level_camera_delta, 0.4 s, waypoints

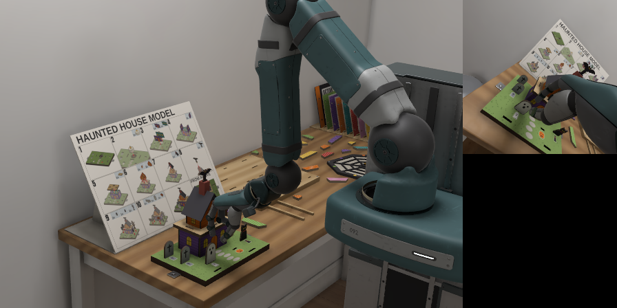R 8 731 1427, -12 99 11, -74 -16 66, 0, tips 20 43 123, 21 75 126, 5 37 70. Base. Camera 1620, 1 35 94, 100 -3 0

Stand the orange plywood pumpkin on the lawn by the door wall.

R501500501500500500500t500499501m500500500 B435500498
